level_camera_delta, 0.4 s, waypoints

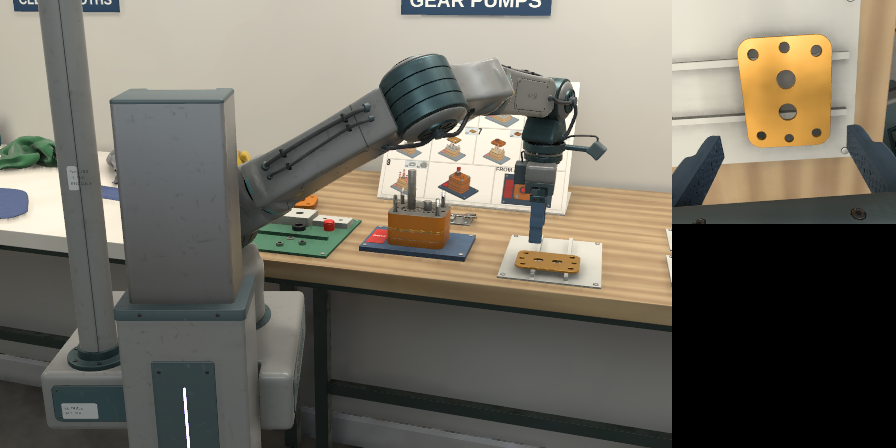R 348 423 1281, -1 100 0, -30 0 -95, 95. Camera 492, 0 31 95, 100 1 0

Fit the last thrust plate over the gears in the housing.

R519528489500504499500
